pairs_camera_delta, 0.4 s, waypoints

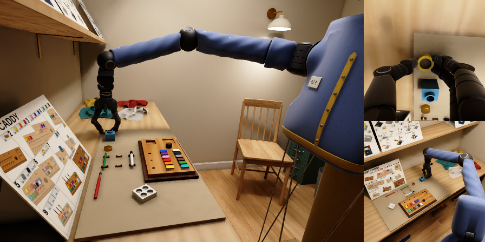R -394 46 1103, -8 95 30, 96 0 27, 31, tips 0 -27 176, 15 26 177, -15 28 178. Base. Camera 1237, 8 -95 -30

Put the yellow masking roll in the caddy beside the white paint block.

position x=+13 y=-40 z=-17 rotation rx=-0.2 ry=-0.2 rz=+0.6 grip=-14 thumb thumb_x=+0 thumb_y=+8 thumb_z=-3 index index_x=+0 index_y=-5 index_z=-2 middle middle_x=+0 middle_y=-9 middle_z=-3 | base forward=+0 left=+0 turn_left=+0.0
